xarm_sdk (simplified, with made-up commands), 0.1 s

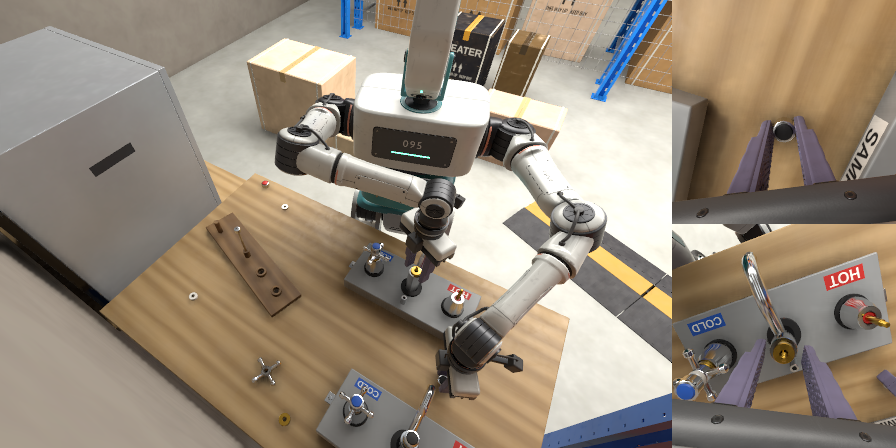R 379 72 133, 0 0 -100, 69 72 0, 44. L 589 181 17, 0 0 -100, 98 18 0, 26. Base. Camera 859 17 870, -60 -19 -78, -27 96 -3
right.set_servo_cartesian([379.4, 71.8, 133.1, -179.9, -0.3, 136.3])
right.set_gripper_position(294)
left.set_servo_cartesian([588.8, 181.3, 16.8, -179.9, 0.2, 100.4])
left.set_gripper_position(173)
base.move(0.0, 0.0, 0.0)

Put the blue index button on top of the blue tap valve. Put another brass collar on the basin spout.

right.set_servo_cartesian([379.4, 71.8, 140.1, -180.0, -0.3, 136.3])
left.set_servo_cartesian([588.8, 181.2, 17.0, -180.0, 0.2, 100.6])
left.set_gripper_position(107)
